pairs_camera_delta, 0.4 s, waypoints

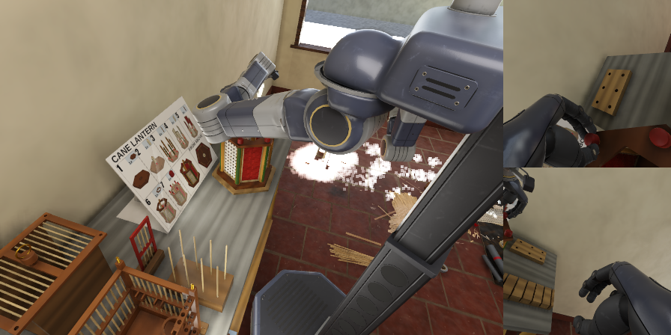R 335 -324 1035, -39 54 75, -72 -68 12, 27, tips 15 26 124, 24 67 126, 7 67 125, -10 40 66, -21 39 60. L -71 -211 995, -19 80 57, 64 54 -54, 12, tips 15 -33 124, 23 -59 125, 6 -60 124, -10 -43 56, -22 -41 51. Base. Camera 735, 9 -75 -65

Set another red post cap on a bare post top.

R: position x=+0 y=+0 z=+0 grip=+1 thumb thumb_x=+0 thumb_y=+0 thumb_z=+0 index index_x=+0 index_y=+0 index_z=+0 middle middle_x=+0 middle_y=+0 middle_z=+0 ring ring_x=+0 ring_y=+0 ring_z=+0 little little_x=+0 little_y=+0 little_z=+0 | L: position x=-1 y=+5 z=+4 rotation rx=+0.0 ry=+0.0 rz=+0.0 grip=+4 thumb thumb_x=+0 thumb_y=+2 thumb_z=+0 index index_x=+0 index_y=-2 index_z=+0 middle middle_x=+0 middle_y=-2 middle_z=+1 ring ring_x=+0 ring_y=+0 ring_z=+0 little little_x=+1 little_y=+0 little_z=+0 | base forward=+0 left=+0 turn_left=+0.0
